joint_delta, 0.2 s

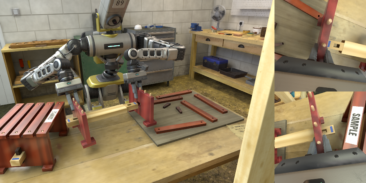R joints 15 59 -8 129 -128 82 33, 446 -293 166, 61 11 -79, 11 -99 -6, 18. L joints 84 19 -85 108 -113 96 94, 431 19 157, 33 4 -94, 12 -99 0, 18. Torso joints 324. Base. Camera 1318 -362 580, -85 36 -38, 39 92 -2

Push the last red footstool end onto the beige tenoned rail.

R493501508503502494501483 L501502501505499501502482 B500500500
